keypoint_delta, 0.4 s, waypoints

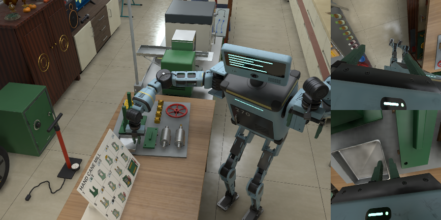R -220 1343 1402, 0 100 1, 99 0 -11, 18. L 551 897 988, 0 100 0, -76 0 65, 110. Base. Camera 1390, -2 62 79, 100 3 0

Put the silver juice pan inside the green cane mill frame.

R500510500518501498482501502 L500500500 B500500500
